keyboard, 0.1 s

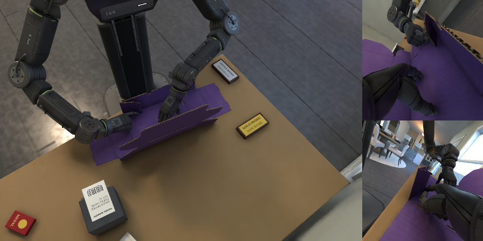R -205 1037 538, 18 94 29, 86 -30 41, 0, tips 27 66 79, 25 92 102, 5 33 54, -9 32 49, -19 32 46. L -34 1024 558, 13 98 -16, 74 1 68, 70, tips 13 1 104, 17 -81 105, 3 -81 105, -11 -81 102, -23 -82 89. Base. Camera 1038, 1 88 47, 100 -1 0

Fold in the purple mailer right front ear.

R> a4 r1 s3 k1 e4 j1 L> z3
